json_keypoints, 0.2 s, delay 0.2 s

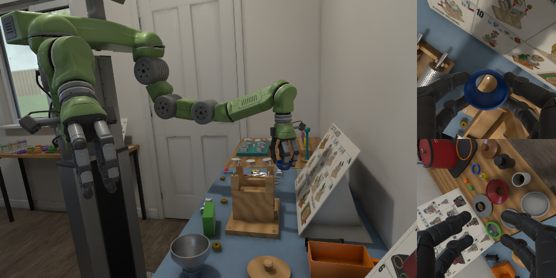R 509 -430 325, 52 -27 -81, -71 39 -59, 38, tips 18 -27 147, 18 27 146, -18 27 146, -18 -27 146. L 623 251 157, 0 0 -100, 71 -71 0, 43, tips 19 29 146, 18 -30 146, -18 -30 146, -18 30 146. Base. Camera 862 -671 466, -50 84 -21, 86 50 -8
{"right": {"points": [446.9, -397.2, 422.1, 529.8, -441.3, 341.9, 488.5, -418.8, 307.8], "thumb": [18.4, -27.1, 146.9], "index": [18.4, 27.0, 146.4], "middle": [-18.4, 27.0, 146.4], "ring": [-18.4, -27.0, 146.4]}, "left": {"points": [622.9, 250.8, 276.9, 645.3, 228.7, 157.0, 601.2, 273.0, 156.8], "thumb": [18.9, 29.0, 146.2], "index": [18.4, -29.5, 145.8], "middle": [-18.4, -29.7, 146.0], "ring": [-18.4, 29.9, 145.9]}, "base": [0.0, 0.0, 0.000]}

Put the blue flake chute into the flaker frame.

{"right": {"points": [447.0, -396.9, 422.1, 530.0, -441.1, 342.0, 488.4, -418.5, 307.8], "index": [18.4, 27.3, 146.4], "middle": [-18.4, 27.3, 146.4], "ring": [-18.4, -27.3, 146.4]}, "left": {"points": [612.1, 223.7, 345.0, 632.2, 210.5, 225.1, 592.7, 237.4, 225.0], "thumb": [18.5, 13.2, 141.5], "index": [18.4, -5.8, 138.2], "middle": [-18.4, -5.0, 138.2], "ring": [-18.4, 6.0, 138.2]}}
